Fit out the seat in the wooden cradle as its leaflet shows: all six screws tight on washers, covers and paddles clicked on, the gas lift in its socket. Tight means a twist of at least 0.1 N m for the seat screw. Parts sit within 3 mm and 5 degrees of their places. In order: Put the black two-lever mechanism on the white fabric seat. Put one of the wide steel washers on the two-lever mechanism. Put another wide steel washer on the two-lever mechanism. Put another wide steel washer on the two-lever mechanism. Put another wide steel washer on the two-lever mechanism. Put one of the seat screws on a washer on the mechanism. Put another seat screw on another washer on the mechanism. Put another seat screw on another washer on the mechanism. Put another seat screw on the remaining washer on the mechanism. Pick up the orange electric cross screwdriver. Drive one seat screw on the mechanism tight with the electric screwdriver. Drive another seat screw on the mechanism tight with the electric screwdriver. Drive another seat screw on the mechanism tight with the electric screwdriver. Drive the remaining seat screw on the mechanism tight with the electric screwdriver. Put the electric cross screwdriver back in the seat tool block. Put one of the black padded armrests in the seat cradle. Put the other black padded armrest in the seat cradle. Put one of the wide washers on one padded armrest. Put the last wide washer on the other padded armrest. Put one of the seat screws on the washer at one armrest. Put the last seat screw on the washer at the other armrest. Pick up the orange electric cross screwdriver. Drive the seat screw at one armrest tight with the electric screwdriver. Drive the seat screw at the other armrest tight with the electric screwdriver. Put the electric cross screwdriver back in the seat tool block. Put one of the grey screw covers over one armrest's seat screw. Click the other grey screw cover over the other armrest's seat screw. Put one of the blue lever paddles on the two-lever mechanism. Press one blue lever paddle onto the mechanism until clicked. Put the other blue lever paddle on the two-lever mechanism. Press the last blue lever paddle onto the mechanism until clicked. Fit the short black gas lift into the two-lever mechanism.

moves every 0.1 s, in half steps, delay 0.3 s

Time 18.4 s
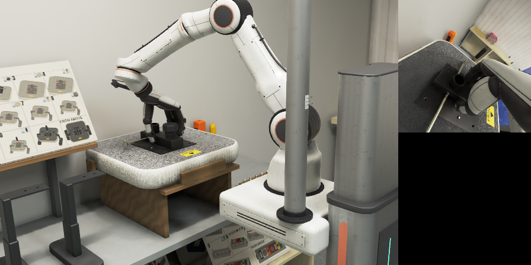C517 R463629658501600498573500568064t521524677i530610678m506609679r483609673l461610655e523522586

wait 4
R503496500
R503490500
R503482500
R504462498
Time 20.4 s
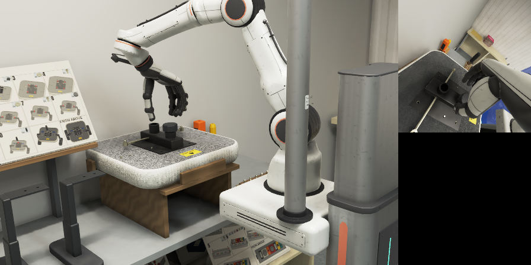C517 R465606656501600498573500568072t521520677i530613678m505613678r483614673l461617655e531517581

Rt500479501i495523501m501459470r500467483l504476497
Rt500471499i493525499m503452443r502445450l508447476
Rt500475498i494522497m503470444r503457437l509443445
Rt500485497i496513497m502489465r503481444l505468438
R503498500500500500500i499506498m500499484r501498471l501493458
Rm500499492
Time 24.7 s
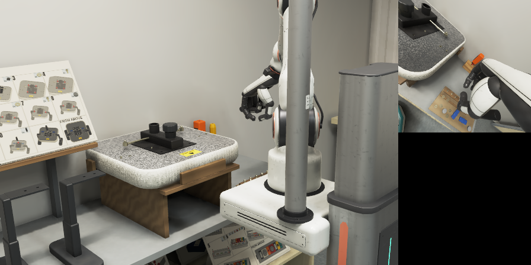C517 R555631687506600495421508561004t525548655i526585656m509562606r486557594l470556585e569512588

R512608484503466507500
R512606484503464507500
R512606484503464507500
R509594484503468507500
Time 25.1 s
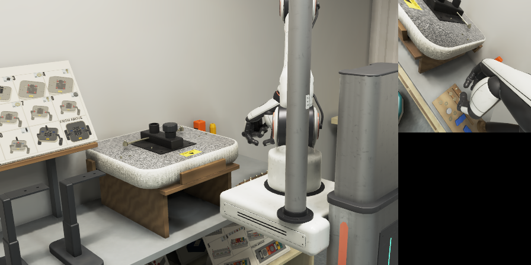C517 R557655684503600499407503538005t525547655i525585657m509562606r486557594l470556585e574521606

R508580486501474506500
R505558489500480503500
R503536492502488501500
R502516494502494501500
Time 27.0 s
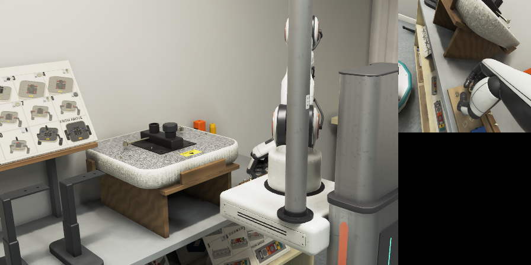C517 R560686680496600500400496505005t525547655i525585657m509562606r486557594l470556585e582539627

R498528499
R500518500
R498510499
R500504497
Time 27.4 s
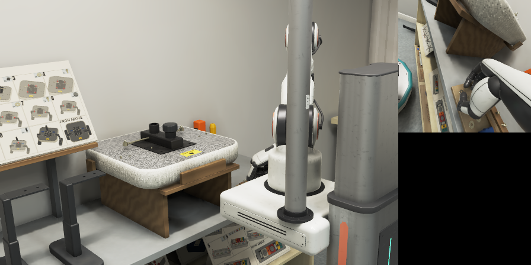C517 R560694680496600500400496505005t525547655i525585657m509562606r486557594l470556585e582544631

hold
hold
hold
hold
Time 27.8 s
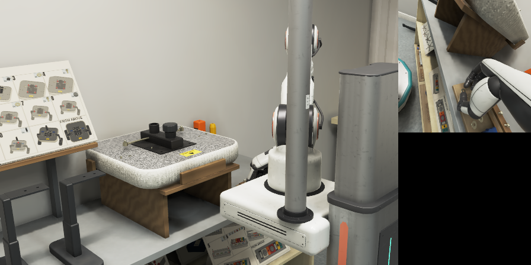C517 R560696680496600500400496505005t525547655i525585657m509562606r486557594l470556585e583545631

hold
R500500500
R500502500
R500502497
hold
Rt500501500
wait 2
Rt500505500i501495500
hold
R500500497
Rt500499500i499500500
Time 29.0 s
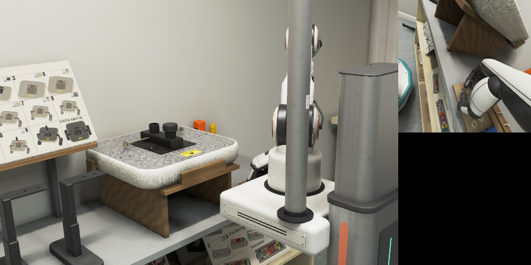C517 R560696680496600500400496505005t525548655i525585656m509562606r486557594l470556585e583545632

Rt500501499i500498499m500500499r500500499l500500499
Rt500502498i500496498m500499495r500500496l501500496
Rt500503498
Rm500500495r500500496l501501496
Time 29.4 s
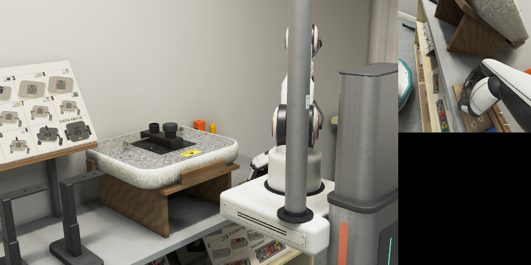C517 R560696680496600500400496505000t525551655i526583657m509562605r486557594l470556585e583545632

Rm500500495r500500496l501501496
Rr500500496
Rm500500496r500501496l500501497
R500494497m500500496r500501496l500501497
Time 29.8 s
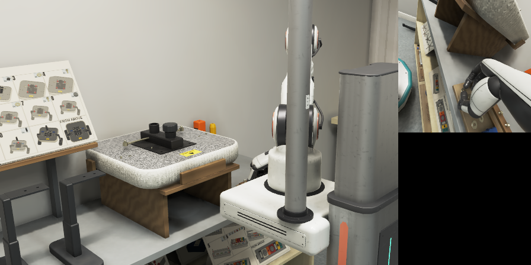C517 R560696680496600500400496505000t524550654i526582656m509561600r486557590l470556581e583545632

R501488498
R500478500t500502499i500497499m500502498r499502498l500501498
R500470500i500498499m500501501r499502500l501500500
R497454500m500501502r499501501l500500501
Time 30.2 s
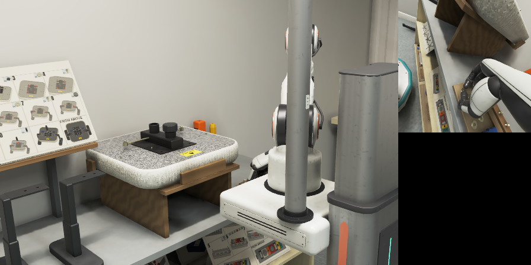C517 R560695679496600500400496505000t524550654i526582656m509561594r486558584l470558576e583544631

R496436499m500500503r500500502l501499502
R491416499
R487402498
R478396499i500497499
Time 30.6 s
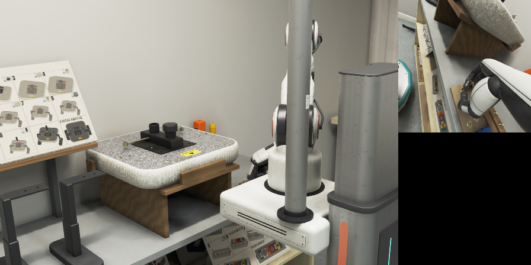C517 R560689680496600501400496505001t524550654i526582657m509563594r486559584l470558576e582540628

R472394502
R463396501t501503499m500500499r500500499l500500499
R456400500t501504499i501496498m500500498r500501498l500501498
R448402500497496500500m500500497r500501497
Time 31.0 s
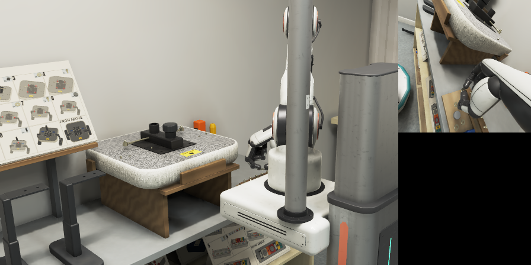C517 R556666680496600501400496505001t524550654i526582657m509563596r486559585l470557577e576526613

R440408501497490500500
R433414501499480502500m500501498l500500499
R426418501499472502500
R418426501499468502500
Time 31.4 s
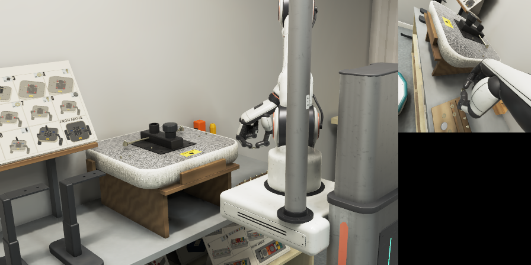C517 R548647680497600501400497504000t525551655i526582657m509563594r486560583l469558575e571519604

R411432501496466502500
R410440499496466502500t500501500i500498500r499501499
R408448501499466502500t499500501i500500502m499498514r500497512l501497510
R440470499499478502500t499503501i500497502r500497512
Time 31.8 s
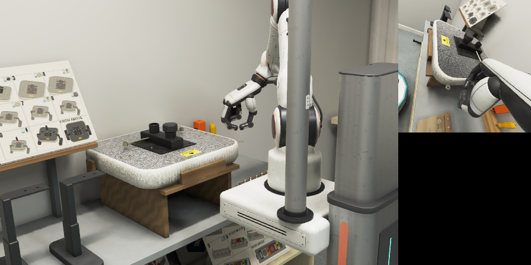C517 R530628680497600500402497482000t525554653i526578655m509564592r486560582l469558574e563517600

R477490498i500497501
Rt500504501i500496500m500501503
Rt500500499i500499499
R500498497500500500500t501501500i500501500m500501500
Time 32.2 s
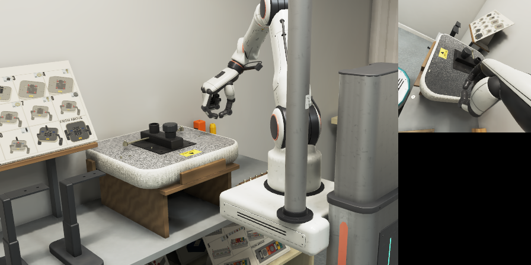C517 R514619679498600499407497463000t525556654i526577657m509561604r486557593l470555584e559518603

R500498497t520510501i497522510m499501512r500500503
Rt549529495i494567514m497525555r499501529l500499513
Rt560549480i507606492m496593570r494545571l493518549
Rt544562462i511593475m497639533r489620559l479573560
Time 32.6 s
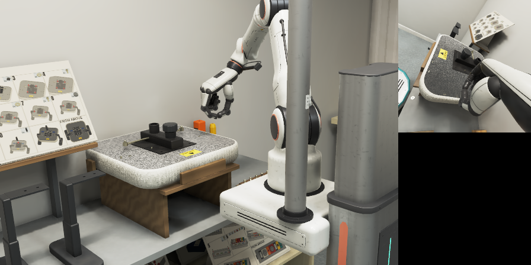C517 R514619679497600498407497463000t525557655i526577658m509562606r486557594l470555584e559518603

Rt508564453i512556469m500626481r490643509l473609527
Rt492542467i508520483m502565466r495599472l479592489
Rt486521483i504503497m502514489r501524485l491538483
Rt495497503i496478520m500479516r501496503l499508493
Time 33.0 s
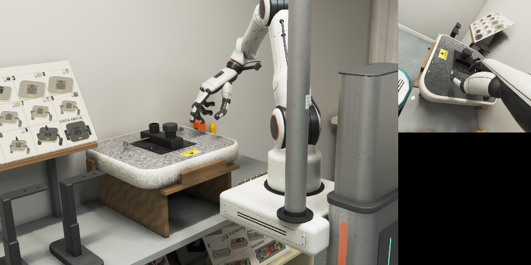C517 R514619679497600498407496463047t594616629i532690651m504678673r477640672l455599648e559518603

Rt495475516i487434539m499417530r502453525l502485511
Rt484453520i488393534m501366491r506389507l513433516
Rt466439509i495397514m503381440r509375459l523396481
Rt458442496i500439499r508416426l521416448
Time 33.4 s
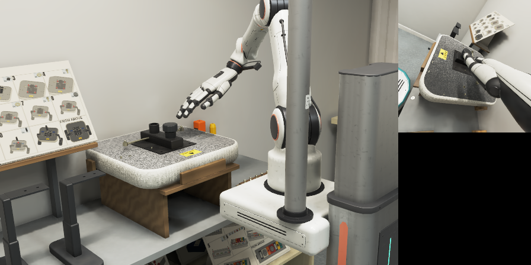C517 R514619679497600498407496463033t581646605i536695647m506707655r476695649l441664631e559518603

Ri501477496r504473442l517466445
Rt485483495i499497499m501497490l506495474
Rt494497496i500495499m500499493r500499494l501499492
R504500498t498499498i500495498m500500495l500499494
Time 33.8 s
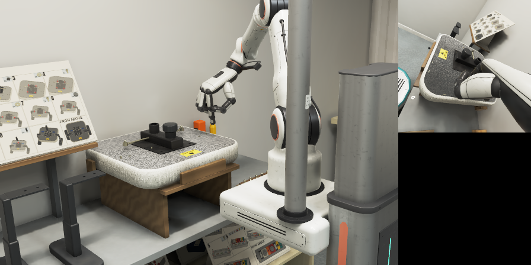C517 R514619679497600499407497463000t543573621i524575679m508563614r485558607l467557603e559518603

R512504496497502500500t498499498
R529508494494506501500t498499497
R552516493490510503500i500497499
R572522492488516504500
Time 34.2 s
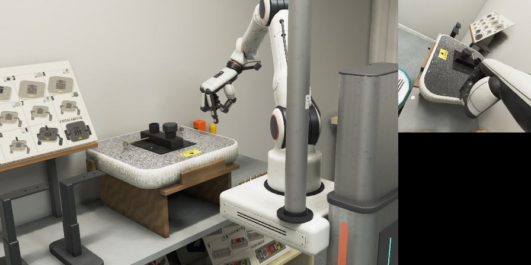C517 R515619679497600498407496463000t532564617i524569677m509562606r486557594l468555586e559518603

R585532492484518506500
R590544491483520507500
R580562484483520507500
R567574474481520506500
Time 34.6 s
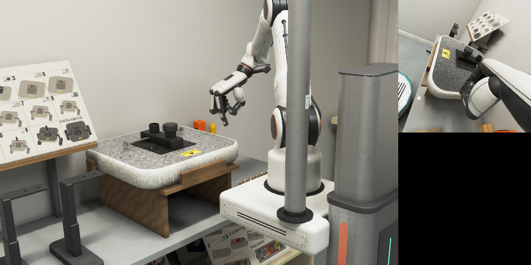C517 R527623678494599491404492473000t530563614i525566676m509562606r486557594l468555585e565520605

R559582466483520507500
R552584461484522508500
R546586456484522508500
R540586455486520510500
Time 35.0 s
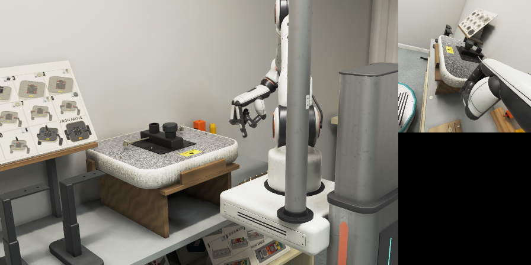C517 R543637674485597479402483489000t530563614i525566676m509562606r486557594l468555585e573525613

R534588453487520511500
R525590451487520511500
R510592451486520512500
R493590451488520513500
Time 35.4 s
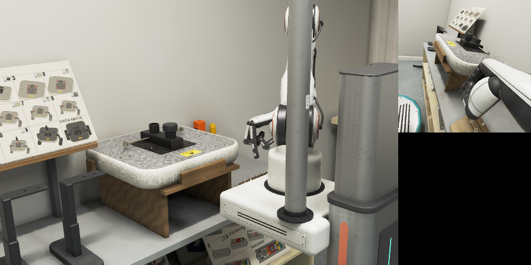C517 R552656664473592470404474508000t530563614i525566676m509562606r486557594l468555585e583533620

R470584456489522512500i500501500
R451574462492520511500
R439556471494514508500i500500501
R441536480498508503500i500499500
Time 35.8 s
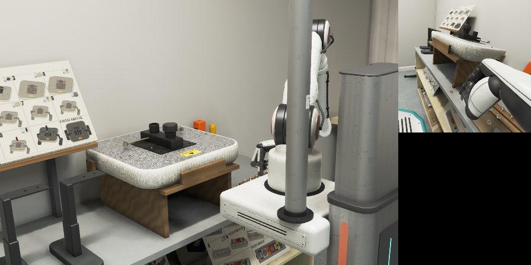C517 R553674655460585466409467524000t530563614i525566676m509562606r486557594l468555585e591543627

R455520487i500498500
R473510493i500500501
R488502499i500502501
hold
